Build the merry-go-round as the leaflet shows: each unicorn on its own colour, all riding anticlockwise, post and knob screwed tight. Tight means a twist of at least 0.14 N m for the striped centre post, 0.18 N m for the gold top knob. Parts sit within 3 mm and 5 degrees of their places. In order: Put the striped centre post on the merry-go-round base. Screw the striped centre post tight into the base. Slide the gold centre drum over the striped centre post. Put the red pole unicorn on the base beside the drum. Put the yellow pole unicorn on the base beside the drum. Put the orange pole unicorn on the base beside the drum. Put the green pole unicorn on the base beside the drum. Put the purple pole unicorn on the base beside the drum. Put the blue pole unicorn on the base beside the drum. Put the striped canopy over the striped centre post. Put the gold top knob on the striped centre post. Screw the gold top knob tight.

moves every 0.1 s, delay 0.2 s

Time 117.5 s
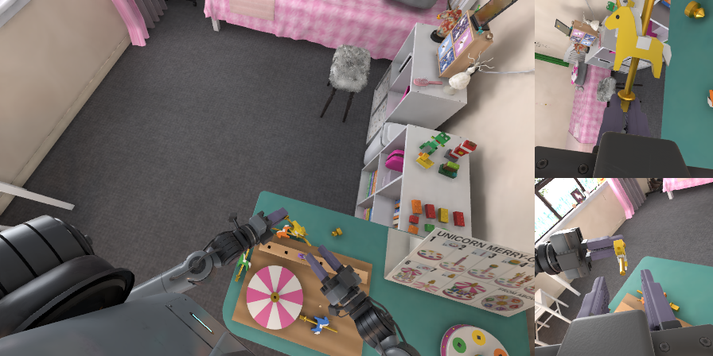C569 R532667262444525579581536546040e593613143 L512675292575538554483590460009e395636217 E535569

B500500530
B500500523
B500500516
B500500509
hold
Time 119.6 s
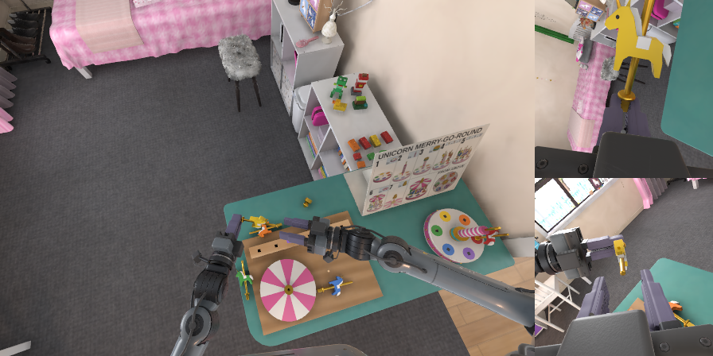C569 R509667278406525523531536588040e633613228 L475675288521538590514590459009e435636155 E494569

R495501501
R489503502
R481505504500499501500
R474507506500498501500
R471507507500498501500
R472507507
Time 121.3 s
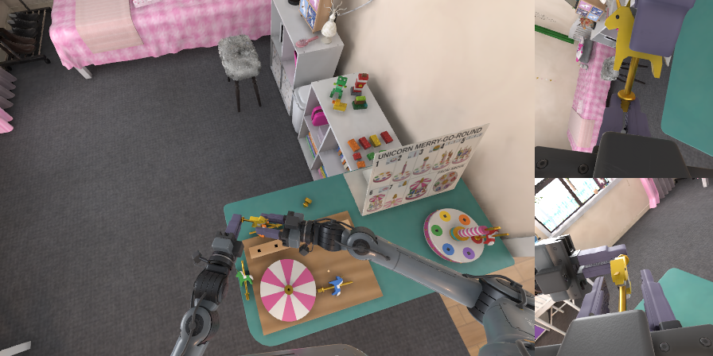C569 R492672282405523520527537589030e619628233 L475675288521538590514590459009e435636155 E494569

hold
hold
hold
hold
L500500500500500500519
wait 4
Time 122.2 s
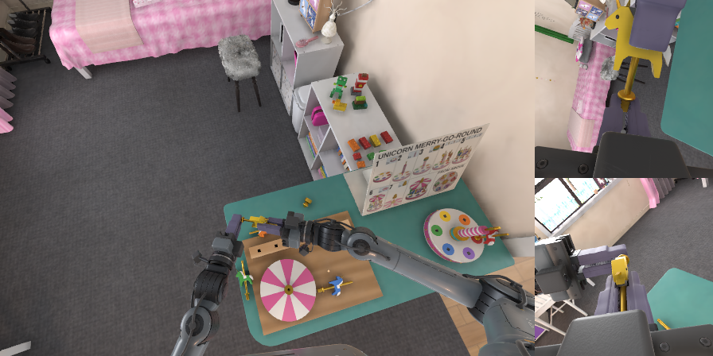C569 R492672282405524520527537589012e619628233 L475675288521538590514590459023e435636155 E494569

hold
R504500502 L499499497
R510502506501500499500 L498497493
R521505510502500495500 L497494486
R535509512503499490500 L495491478
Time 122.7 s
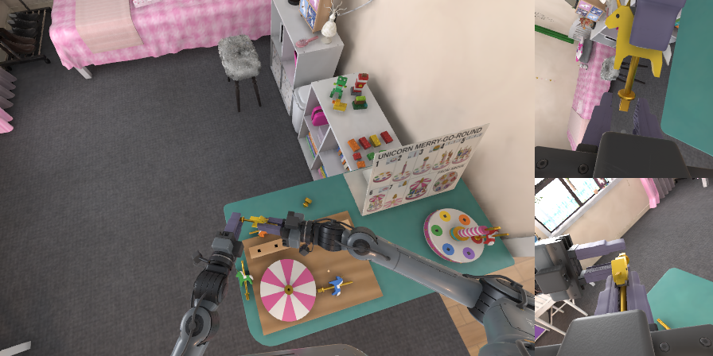C569 R493672283405524520528537589012e620627233 L474675287521538590514590459028e434635153 E494569

R547512510505499484500 L495490477
R553514507507498478500 L496493483
R556515504507497474500 L498496490
R558515504506496473500
R558514503506495474500
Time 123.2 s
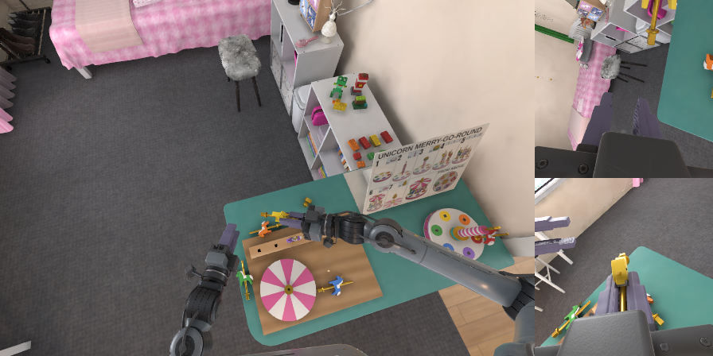C569 R519679288417552521534516593012e633610235 L472671277521538590514590459028e430628145 E494569

R558513503505494477500
R558510502504494480500 L500500500
R558506503502494484500
R558504503501493488500
R558504503501493489500
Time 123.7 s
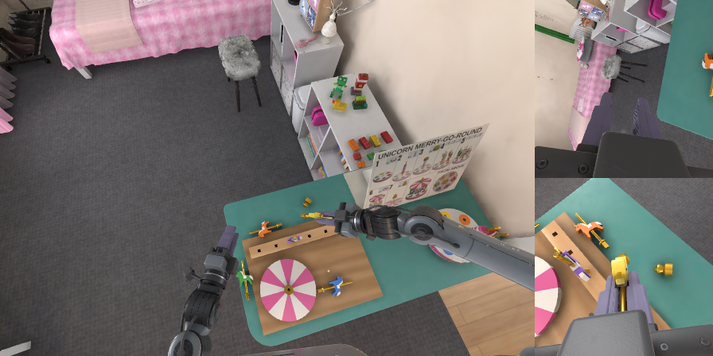C569 R548685290441578520527496596012e642592235 L472671277521538590514590459028e430628145 E494569

R558503503501493490500
R558503502501493490500
R558503503501493490500
R558503502501493490500
R558503503500492490500
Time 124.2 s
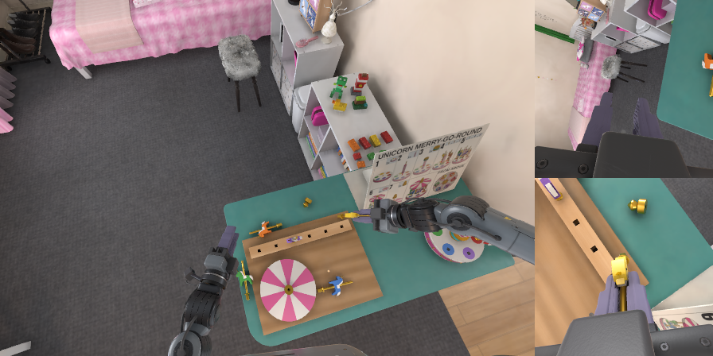C569 R580687291455588515512489599012e646578232 L472671277521538590514590459028e430628145 E494569

R558503502500492490500
R558503503500493490500
R559503502499493490500
R558502502499492490500
R558502503499492490500
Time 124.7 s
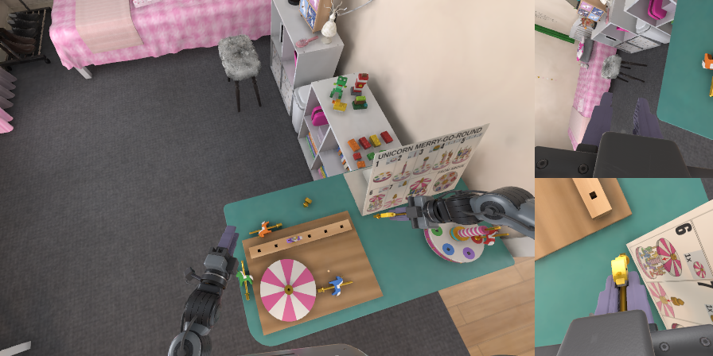C569 R612688293470595510496488599012e647572231 L472671277521538590514590459028e430627145 E494569

R558503503498492490500
R558503502498492490500
R558502502498492491500
R559502503498492491500
R555503504498492491500
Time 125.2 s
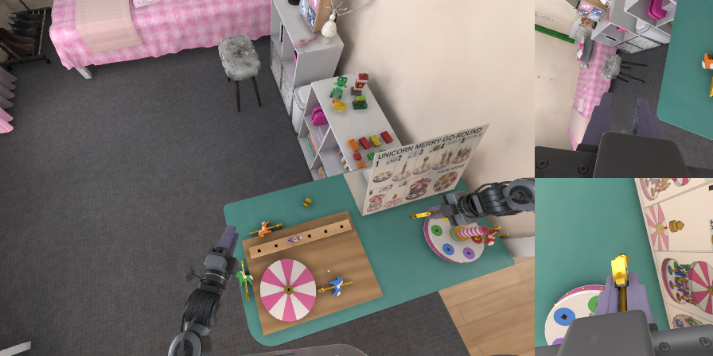C569 R645690294487599504479493597012e646576233 L472671277521538590514590459028e430628145 E494569

R549504504498493492500
R537505505498496494500
R523504505499498496500
R511503504
hold
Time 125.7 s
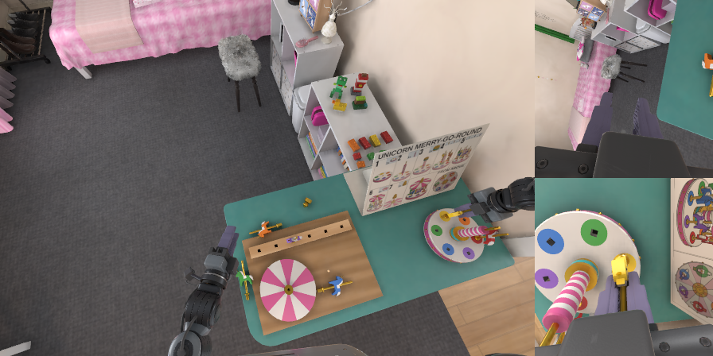C569 R671691297500600500467500594012e642586240 L472671277521538590514590459028e430628145 E494569

hold
hold
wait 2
R500501501
hold
R500502501
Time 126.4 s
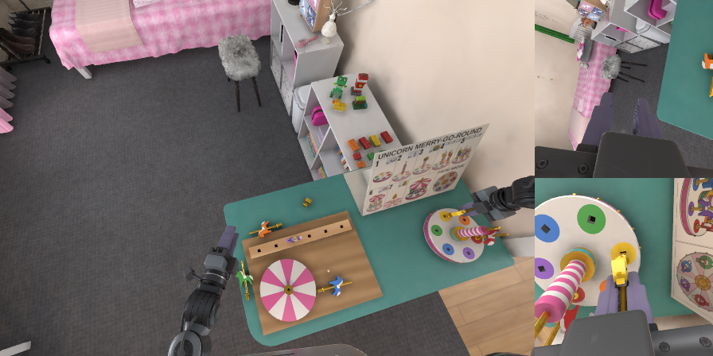C569 R672692297500600500467500594012e642587241 L472671277521538590514590459028e430628145 E494569

R500504501
R500505501
R499505500
R500505500
R500506501
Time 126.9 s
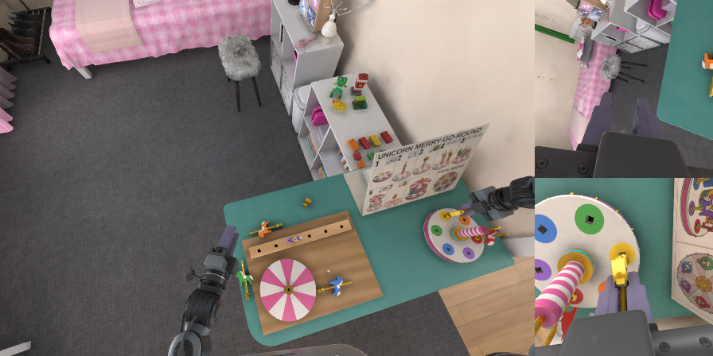C569 R672694298500600499467501594012e641589242 L472671277521538590514590459028e430628145 E494569

R500505501
R500505501
R500505501
R500505501
R500505501
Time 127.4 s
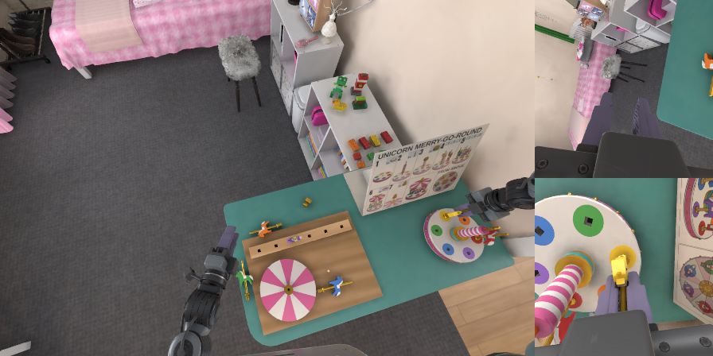C569 R672697298500600499467501594012e640591243 L472671277521538590514590459028e430628145 E494569

R500505501
R500500500500500500500
R499500501
hold
hold
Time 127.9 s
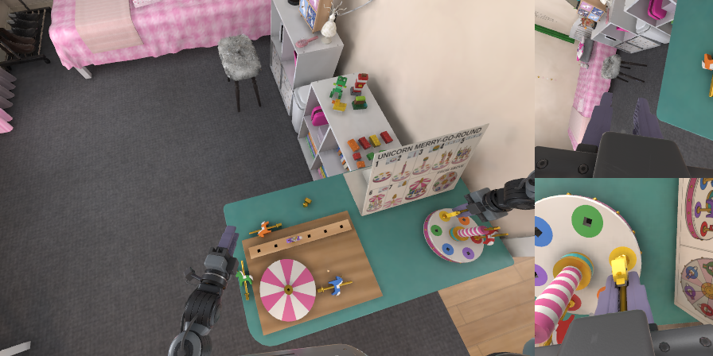C569 R672697298500600499467501594012e640591243 L472671277521538590514590459028e430628145 E494569

hold
hold
R500500501501500500518
hold
hold
hold
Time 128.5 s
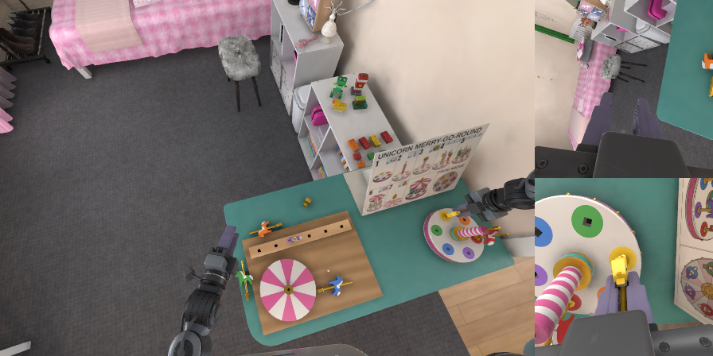C569 R672697298500600499467501594012e640591243 L472671277521538590514590459028e430628145 E494569

hold
hold
hold
R500495500
R500488500501500499500
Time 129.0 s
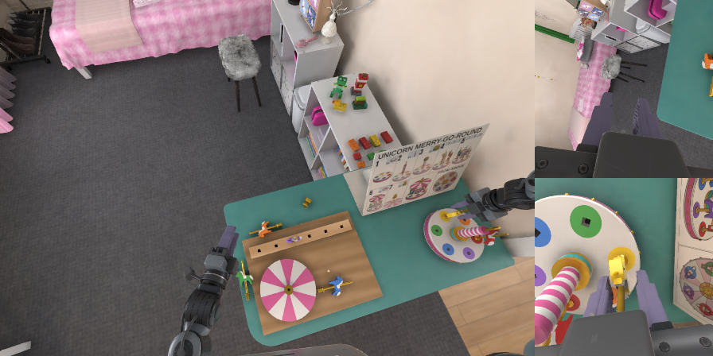C569 R672697298500600500467500594030e640591243 L472671277521538590514590459028e430627145 E494569

R502478500501500498500
R504469501502500497500
R510469504504500495500
R518476506506499493500
R518487507506499493500
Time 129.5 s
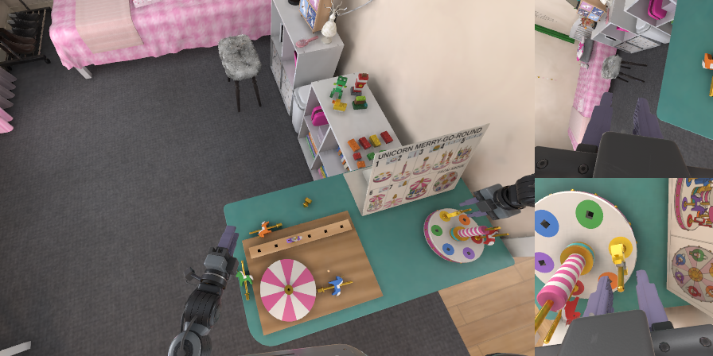C569 R674685299506600504467499594030e644581237 L472671277521538590514590459028e430628145 E494569

R516495507505500493500
R510500504
hold
hold
hold
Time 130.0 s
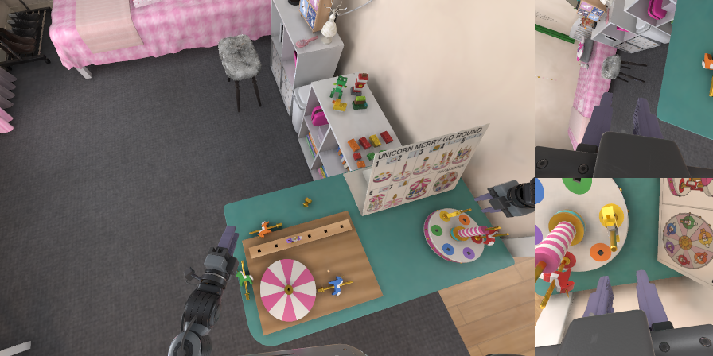C569 R681681301515598510466495594030e645577235 L472671277521538590514590459028e430628145 E494569

R500496500e500495499 L500497500e500497500
R500489500e500488499 L500489500e500489500
R501481500e500481499 L500481500e500482500
R500477500e501477499 L500477500e500479499
R500476500e501477498 L500476500e500479499
R500479500e500479499 L500479500e500480500
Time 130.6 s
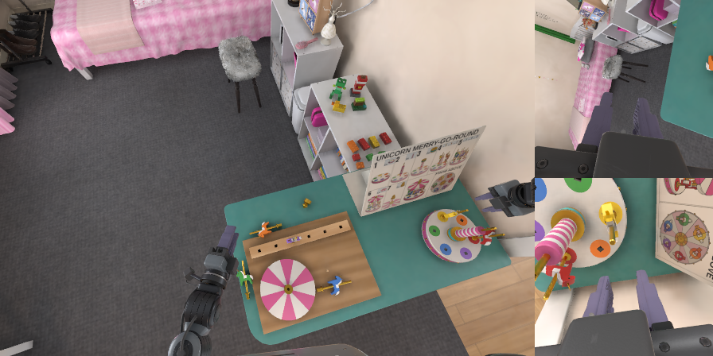C569 R681680301515598511466495594030e646575234 L472670277521538590514590459028e430626145 E494569

R500486500e499484501 L500486500e500481501
L500494500e500489501
hold
hold
hold
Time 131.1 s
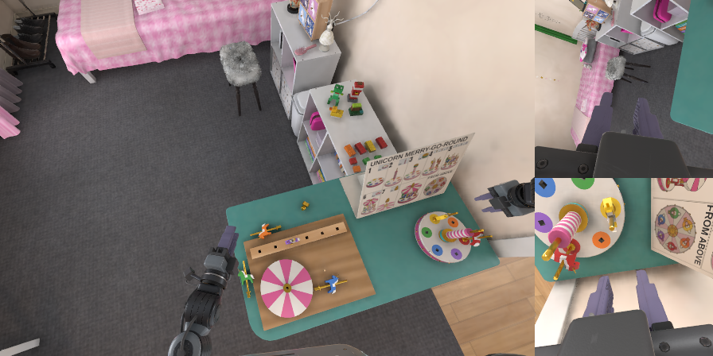C569 R681682302515598510466495594030e645577235 L472671277521538590514590459028e430628145 E494569

hold
B500500499
B500500491
B500500478
B500500463
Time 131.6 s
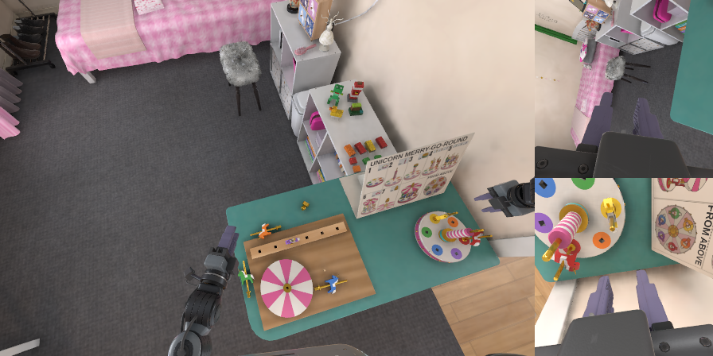C569 R681681302515598510466495594030e645577235 L472671277521538590514590459028e430628145 E494569

B500500451
B500500441
B500500433
B500500429
B500500428
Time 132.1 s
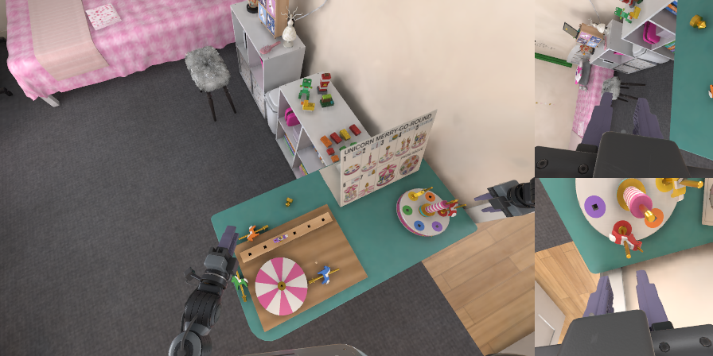C569 R681681302515598510466495594030e644577239 L472671277521538590514590459028e432628143 E494569

B500500431
B500500436
B500500444
B500500455
R500500500 B500500468
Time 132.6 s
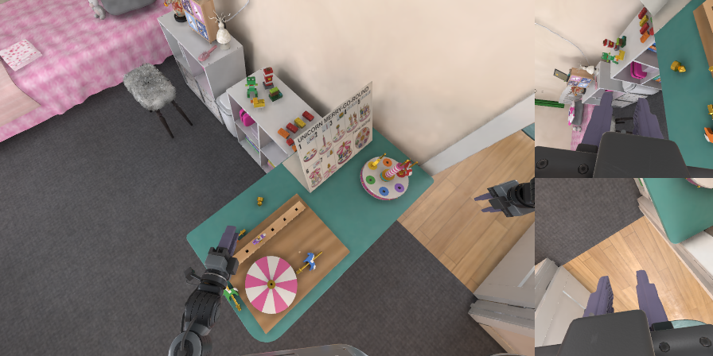C569 R681681302515598511466495594030e645577237 L472671277521538590514590459028e432628144 E494569

B500500482
R500500500500500499500
hold
hold
hold
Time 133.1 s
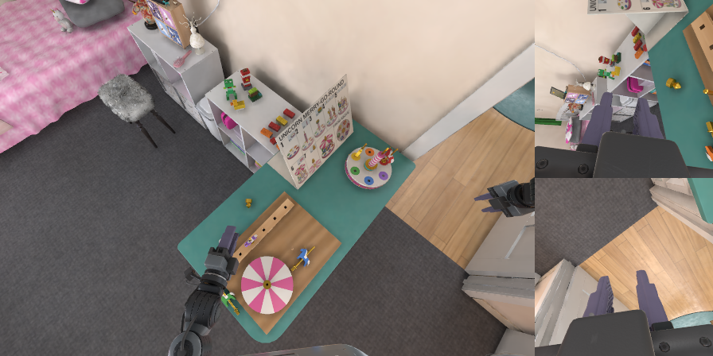C569 R681681302515598511466495594030e645576235 L472671277521538590514590459028e431627145 E494569

hold
L499506506498503504540
L498514513496507508540
L497525523494514514540
L495535529491520519540
L493538532490523522500
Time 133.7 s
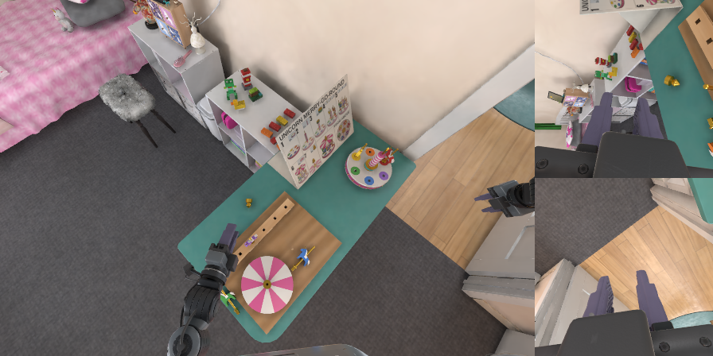C569 R681681301515598511466495594030e645576235 L472677282526546585498588453045e425633153 E494569

L492537528491525523500
L490531516492527524500
L488525503493528525500
L487520493494529525500e472497534
L487517487495530524500
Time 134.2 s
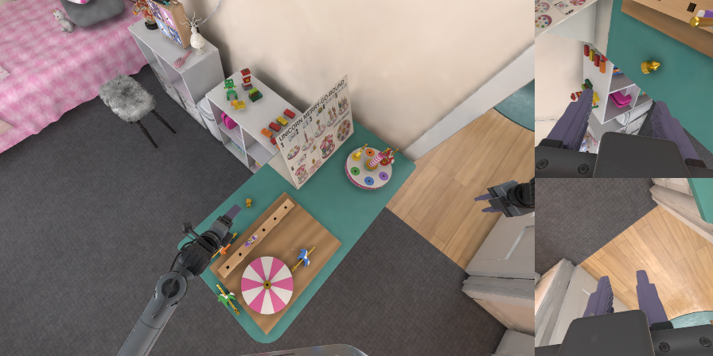C569 R681681302515598511466495594030e645576235 L467694294534569563444569454071e406641182 E494569

L488516485495531523500
L487515485494532521500
L487514486494533519500
L487515486493534517500e494497535
L488515485492536515500e498498536
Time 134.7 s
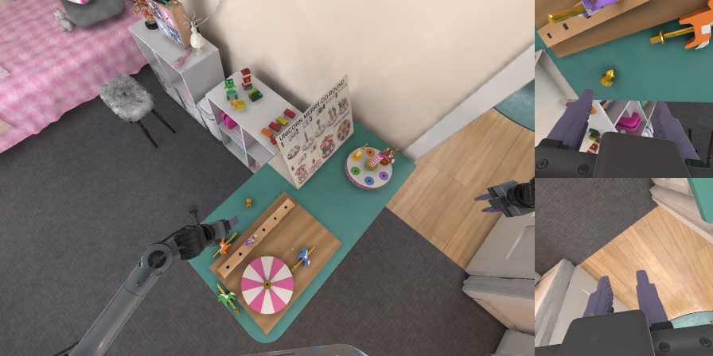C569 R681681302515598511466495594030e645576235 L460703287528589536405532495071e394637199 E494569

L489514484491536513500e500498537
L489513485491535510500e501496536
L491511486491533507500e497491538
L493509489492525505500e494488534
L495506493495516503500e495490525
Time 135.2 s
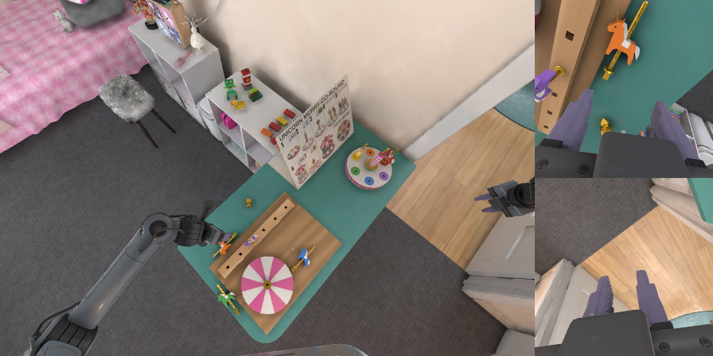C569 R681681302515598511466495594030e645577235 L453711279519598507417512554071e393635219 E494569

L498503496497508501500e497494513
L500501498
hold
hold
hold
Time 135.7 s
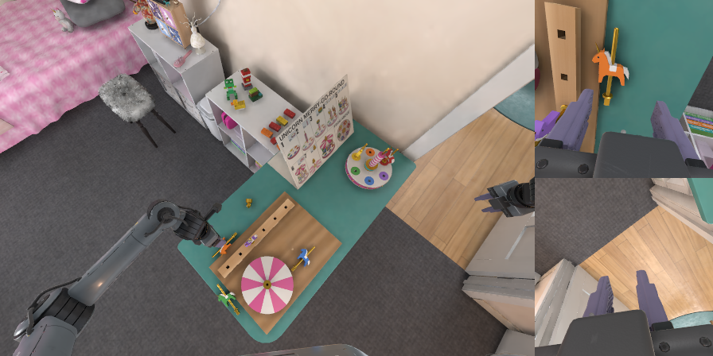C569 R681681302515598511466495594030e645576235 L450713277515599497430513570071e391632225 E494569

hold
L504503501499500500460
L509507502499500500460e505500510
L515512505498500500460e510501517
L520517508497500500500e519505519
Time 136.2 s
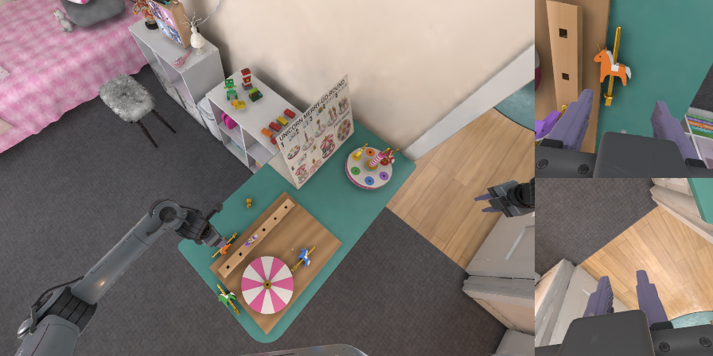C569 R681681301515598511466495594030e645576235 L453715277515599496430514570071e392632227 E494569

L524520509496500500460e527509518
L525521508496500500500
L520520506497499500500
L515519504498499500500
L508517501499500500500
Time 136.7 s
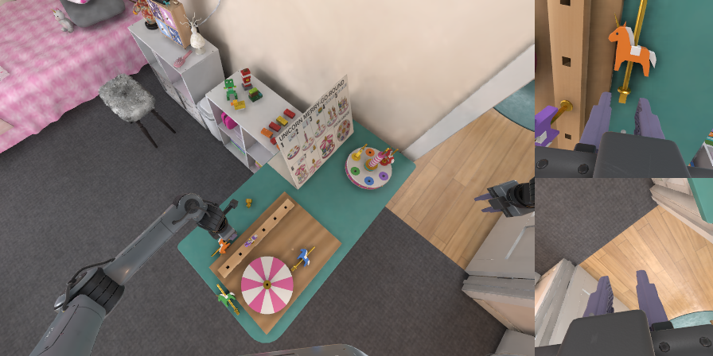C569 R681681302515598511466495594030e645577235 L465726281515598489429519568025e405636237 E494569

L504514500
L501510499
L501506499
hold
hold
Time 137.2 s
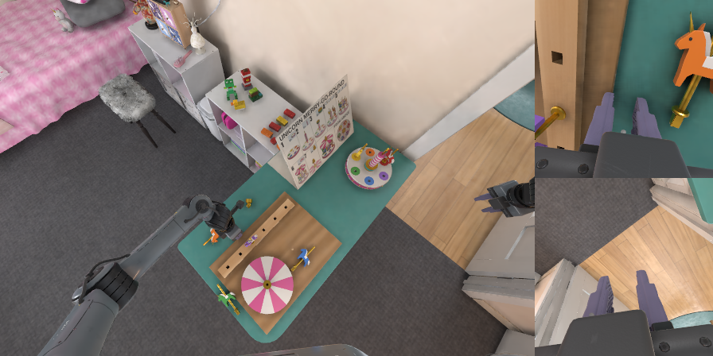C569 R681682302515598511466495594030e645577235 L467732281515598488429519568025e409637238 E494569

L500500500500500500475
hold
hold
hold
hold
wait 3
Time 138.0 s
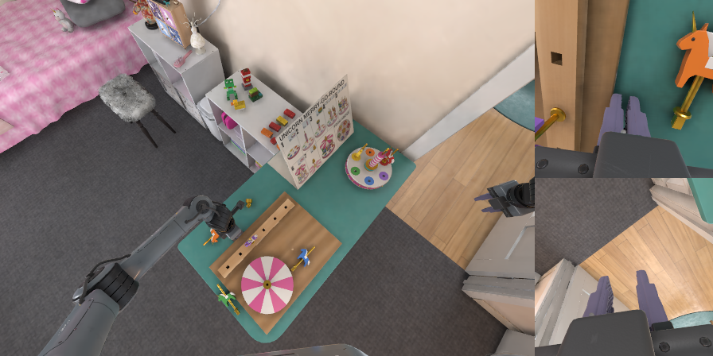C569 R681682302515598511466495594030e645577235 L467732281515598488429519568000e409637238 E494569

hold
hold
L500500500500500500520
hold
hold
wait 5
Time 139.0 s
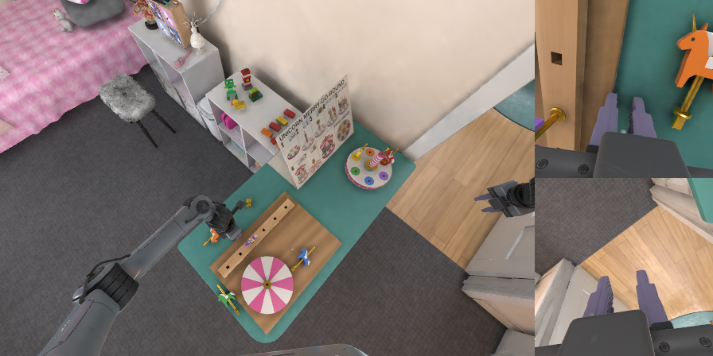C569 R681682302515598511466495594030e645577235 L467732281515598488429519568020e409637238 E494569

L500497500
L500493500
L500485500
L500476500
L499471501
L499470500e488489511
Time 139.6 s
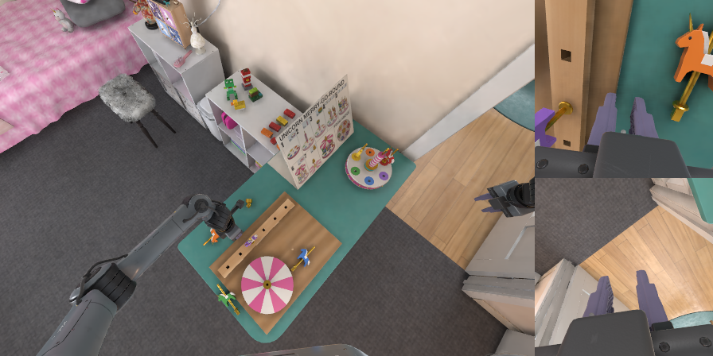C569 R681682302515598511466495594030e645577235 L467724281515598488429519568020e407636238 E494569

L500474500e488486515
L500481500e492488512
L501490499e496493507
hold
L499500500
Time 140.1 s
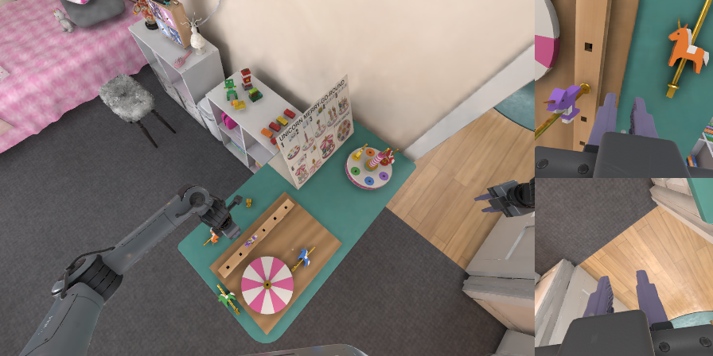C569 R681681302515598511466495594030e645576235 L467714281515598488429519568020e402631243 E494569

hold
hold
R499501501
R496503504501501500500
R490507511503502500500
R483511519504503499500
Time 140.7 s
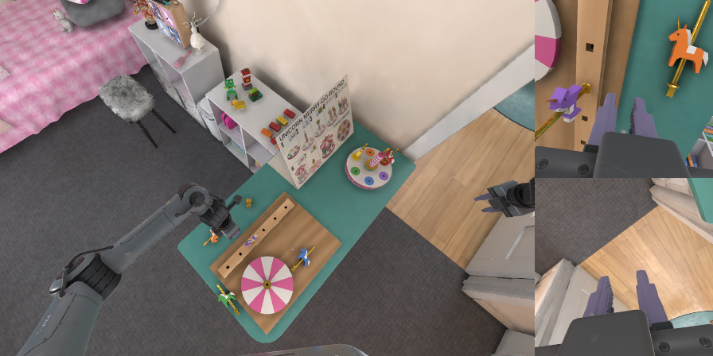C569 R681682302515598511466495594030e645577235 L467714281515598488429519568020e402631243 E494569

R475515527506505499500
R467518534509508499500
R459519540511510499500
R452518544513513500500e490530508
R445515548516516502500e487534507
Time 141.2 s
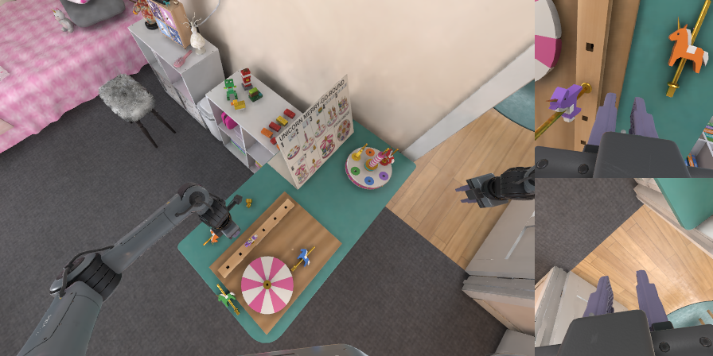C569 R665690318519596522478482596030e643586239 L467714281515598488429519568020e402631243 E494569

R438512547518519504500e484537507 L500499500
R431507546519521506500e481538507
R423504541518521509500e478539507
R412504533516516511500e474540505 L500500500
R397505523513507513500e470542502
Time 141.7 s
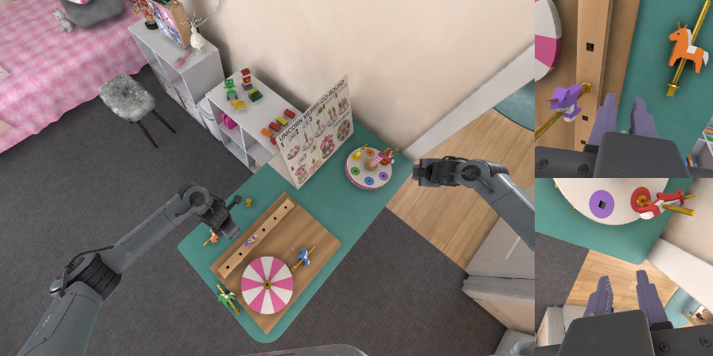C569 R633696341522588542511455588030e633607243 L467713281515598488429519568020e402631243 E494569

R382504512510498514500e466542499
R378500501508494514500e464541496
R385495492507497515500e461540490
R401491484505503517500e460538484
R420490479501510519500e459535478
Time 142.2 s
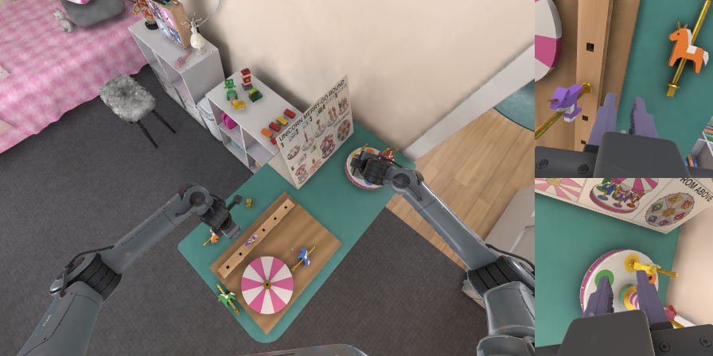C569 R567696347501581559532444576030e614630242 L467714281515598488429519568020e402631243 E494569

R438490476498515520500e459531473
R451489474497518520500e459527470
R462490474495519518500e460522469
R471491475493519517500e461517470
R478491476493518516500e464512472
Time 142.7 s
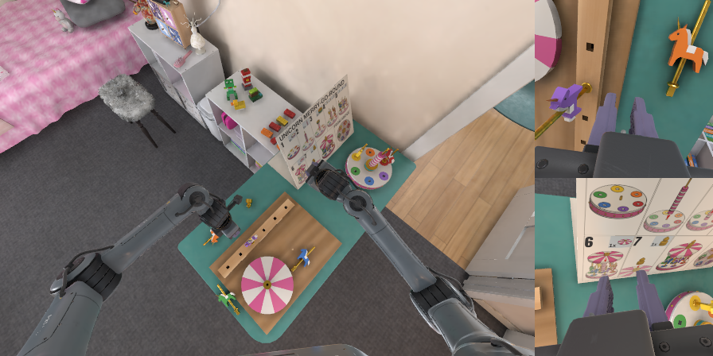C569 R536691335489580558566462565030e591646227 L467713281515598488429519568020e402631243 E494569

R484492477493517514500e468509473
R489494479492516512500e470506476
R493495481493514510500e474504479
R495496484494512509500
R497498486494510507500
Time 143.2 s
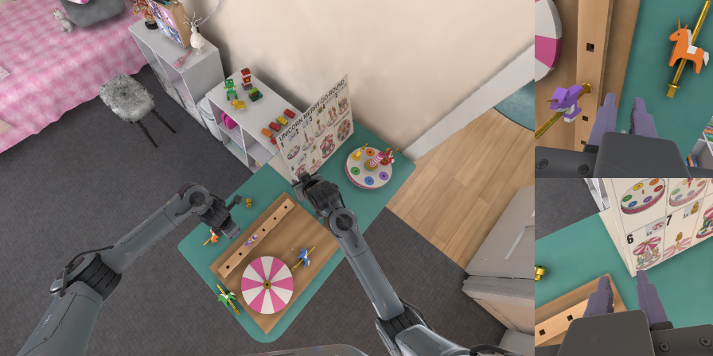C569 R526686322484585551590492542030e573651212 L467714281515598488429519568020e402631243 E494569

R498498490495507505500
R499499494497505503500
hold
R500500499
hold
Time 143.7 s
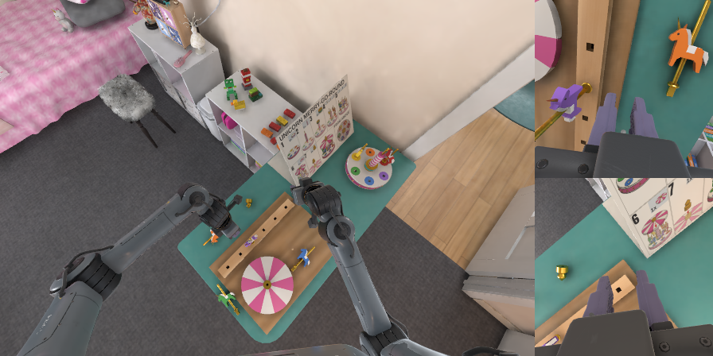C569 R525685316483587546596504529030e567651208 L467713281515598488429519568020e402631243 E494569

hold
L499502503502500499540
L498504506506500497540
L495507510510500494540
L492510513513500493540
